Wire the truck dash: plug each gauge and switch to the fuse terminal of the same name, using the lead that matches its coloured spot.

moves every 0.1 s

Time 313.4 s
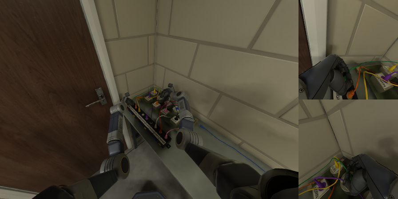C541 R526635421427562529536498593000t520536605i521553607m506543566r490541559l478541553e545608304 L467640403560562551564502423000t519462605i519447607m507456566r490458558l478460552e466620280

R501498498t497493501i498512501m500501508r500499508l500499504 L498498497t498509502i498488501m500501506r500502505l501502507e503500498
R504495497t497493502i498512501m500500506 L495495495t498510502i498487501r500501503
R507492494t497494501i498506500l500500502 L494490493t499505500i499494500m499500506r500500502
R511485493501500501500t499498500r500500502 L492486490t500501500i500499500r500500502l500500502
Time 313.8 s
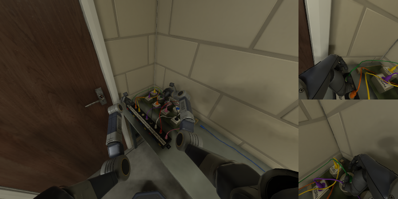C542 R528632419427562529536498593011t517528607i518565608m506544574r490540565l478540557e545609302 L464637400560562551564502423011t517472606i517434608m506457572r490459562l478461558e467620278

R512481492i499500500m500500501 L490482489r500500502
R509476494t501501500l501500502 L492477492r500500502
R504470497500500499500 L496470496500501500500r500500502
R505464490499499496500t500501500 L502462492500504504500r500500502
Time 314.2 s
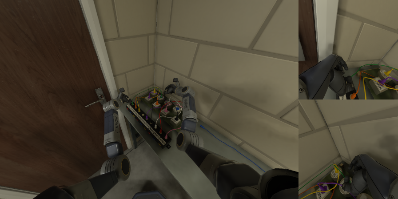C542 R532621417428563529536498593010t518528606i518565608m506544574r490540566l479539559e546609302 L462626397560563550563502422010t517471606i518435608m506457574r490460565l478461560e467620278

R511460475498497490500 L507456481498507510500
R518463461497495484500 L512453469496512516500
R524468451496494480500 L514455460495516521500
R527476445496494478500 L508466458495518524500
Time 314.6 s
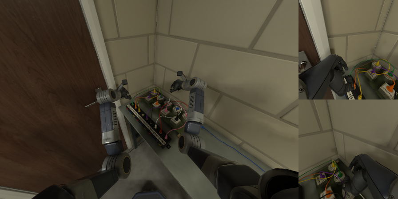C541 R542606399444580522529493596010t517529606i518565608m506544574r490540566l479539559e548612300 L466607383549580536545512411010t517471606i518435608m506457574r490459566l478461560e468618281

R528484443495493476500 L496478463494519524500
R528490443494493475500 L487487468494519524500
R528492442494493475500 L482492470494519525500
R527494442494493476500 L481493471494518524500
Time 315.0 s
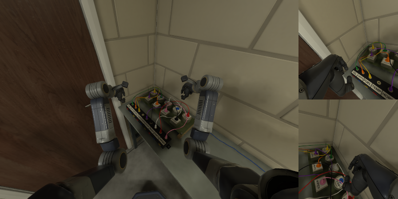C541 R555602373476596512517492598010t517529606i518565608m506544574r490540566l479539559e554616296 L460602368523596517513515402010t517471606i518435608m506457574r490459566l478461560e464616285

R527494444495493477500 L481494472494517523500
R524495449495493479500 L484495474495516521500e491496507
R521496456495494482500 L486495477496514518500
R517496467496496485500e493502499 L489496482496511514500
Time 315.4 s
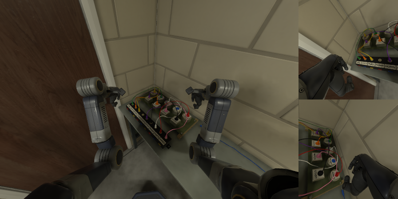C541 R567600353504600506507494600010t517529606i518565608m506544574r490540566l479539559e559619293 L452600357496600508487508401010t517471606i518435608m506457574r490459566l478461560e459615288

R512495477498497489500e462497505 L492498488497507510500
R507497482498497492500e442491507 L493499491498505507500
R503501487497498495500e456492504 L495500494499503504500
Re482496501
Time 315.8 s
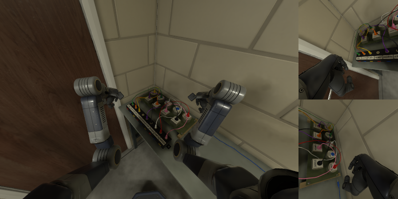C541 R570599346513599503504496600010t517529606i518565608m506544574r490540566l479539559e542617294 L450600354487599507480504402010t517471606i518435608m506457574r490459566l478461560e458615288

L501499498
hold
hold
hold
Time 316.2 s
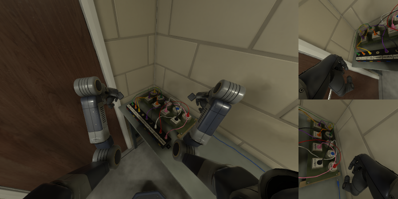C541 R570600346514599503504497600010t517529606i518565608m506544574r490540566l479539559e541616295 L450599354487599507480504402010t517471606i518435608m506457574r490459566l478461560e457615288

hold
R500500499
hold
R501500498
hold
